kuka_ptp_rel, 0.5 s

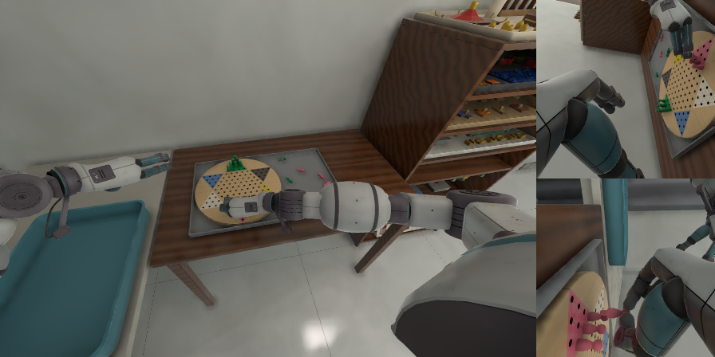R joints 50 57 -59 119 3 -13 -9, 652 -117 88, 84 12 -52, 1 97 23, 0, tips 25 43 133, 27 70 136, 9 56 78. L joints 63 52 -42 115 80 -40 -67, 730 112 266, 72 -24 -66, 12 97 -22, 119, tips 21 14 152, 30 -130 154, 6 -130 154. Torso joints 480. Base. Camera 187 -36 683, 62 -30 -72, -44 -90 0

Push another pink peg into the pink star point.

R: PTP_REL {A1 -2.15, A2 -1.32, A3 0.91, A4 -1.97, A5 -1.48, A6 1.46, A7 -0.37}
R: GRIP(0.3)
R: SET_thumb({thumb_x 0.0, thumb_y -1.9, thumb_z 1.0})
R: SET_index({index_x -0.2, index_y 0.6, index_z 1.0})
L: PTP_REL {A1 -0.08, A2 -0.04, A3 -0.07, A4 0.00, A5 -0.12, A6 0.03, A7 0.05}
